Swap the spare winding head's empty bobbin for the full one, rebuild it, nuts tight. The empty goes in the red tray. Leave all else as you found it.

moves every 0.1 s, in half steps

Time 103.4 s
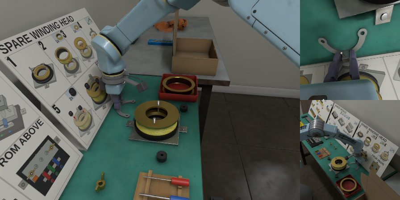C534 R474595383500600500483500401021e530500345

hold
hold
hold
hold
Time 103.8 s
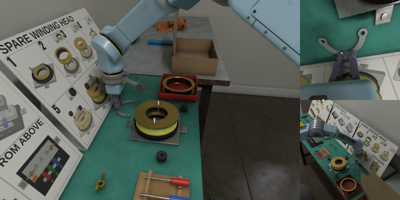C534 R474595383500600500483500401014e530500345

hold
hold
R500476500
R500450500
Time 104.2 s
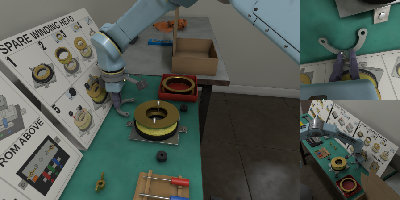C534 R474592383500600500483500401014e531499344

R500432500e517468489
R503430497
R517434486
R531444466
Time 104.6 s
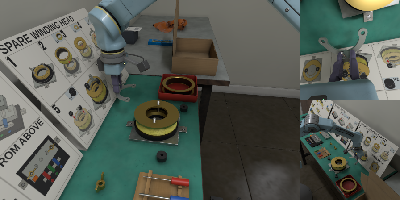C534 R476577381500600500483500401014e535490341

R547464451
R557486441
R563498435
R558502437
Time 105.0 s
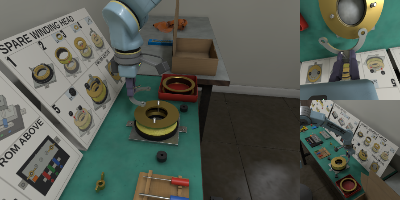C534 R489574368500600500483500401014e544477334

R548512449500502500500
R531518466
R516514485
hold
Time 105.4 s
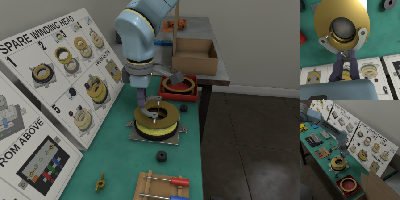C534 R494577361499600500482500402014e547472330

hold
hold
R500504500
R500508500
R500512500
